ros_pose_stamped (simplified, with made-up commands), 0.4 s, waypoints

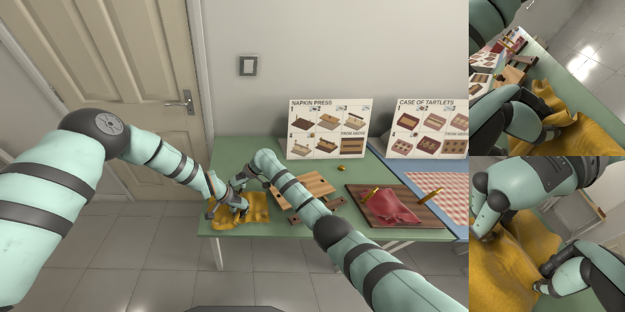R 538 -10 13, 0 0 -100, -7 100 0, 0, tips 13 29 105, 20 42 106, 4 41 106. L 440 -19 14, 0 0 -100, -7 100 0, 2, tips 13 -27 105, 20 -42 105, 5 -42 105. Base. Head 0 34. Camera 149 0 571, 74 0 -67, 0 -100 0
right_pose: {position: {x: 0.5385, y: -0.0098, z: 0.0134}, orientation: {x: -0.034, y: 0.999, z: -0.001, w: 0.000}}
right_gripper: {position: 0.0000}
right_thumb: {thumb_x: 0.0126, thumb_y: 0.0294, thumb_z: 0.1053}
right_index: {index_x: 0.0198, index_y: 0.0425, index_z: 0.1056}
right_middle: {middle_x: 0.0045, middle_y: 0.0414, middle_z: 0.1060}
left_pose: {position: {x: 0.4403, y: -0.0187, z: 0.0135}, orientation: {x: -0.033, y: 0.999, z: 0.000, w: 0.002}}
left_gripper: {position: 0.0024}
left_thumb: {thumb_x: 0.0128, thumb_y: -0.0272, thumb_z: 0.1049}
left_index: {index_x: 0.0200, index_y: -0.0420, index_z: 0.1051}
left_middle: {middle_x: 0.0052, middle_y: -0.0423, middle_z: 0.1055}
base: {forward: 0.0000, left: 0.0000, turn_left: 0.000}
head: {pan: 0.001, tilt: 0.599}

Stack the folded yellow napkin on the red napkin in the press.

right_pose: {position: {x: 0.5398, y: -0.0105, z: 0.0559}, orientation: {x: -0.034, y: 0.999, z: -0.001, w: -0.001}}
right_thumb: {thumb_x: 0.0139, thumb_y: 0.0419, thumb_z: 0.1015}
right_index: {index_x: 0.0184, index_y: 0.0371, index_z: 0.1036}
right_middle: {middle_x: 0.0043, middle_y: 0.0359, middle_z: 0.1032}
left_pose: {position: {x: 0.4416, y: -0.0187, z: 0.0565}, orientation: {x: -0.034, y: 0.999, z: -0.001, w: 0.000}}
left_gripper: {position: 0.0000}
left_thumb: {thumb_x: 0.0136, thumb_y: -0.0380, thumb_z: 0.1020}
left_index: {index_x: 0.0189, index_y: -0.0385, index_z: 0.1037}
left_middle: {middle_x: 0.0054, middle_y: -0.0380, middle_z: 0.1027}
base: {forward: -0.0002, left: -0.0002, turn_left: 0.000}
head: {pan: 0.001, tilt: 0.596}
